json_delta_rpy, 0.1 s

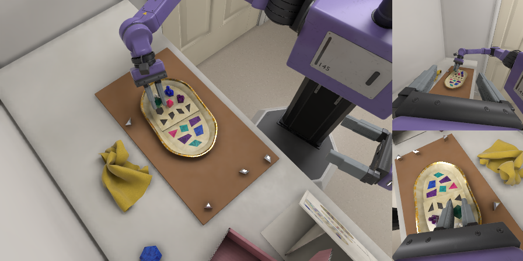R 468 -409 77, 33 57 -76, 87 -50 0, 21. L 410 56 336, 7 -99 -7, -98 -6 -18, 94. Camera 799 -31 928, -35 -25 -91, -60 80 1

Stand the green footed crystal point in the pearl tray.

{"right": {"position": {"x": 0.3, "y": 0.2, "z": -8.1}, "grip": 0.14}}
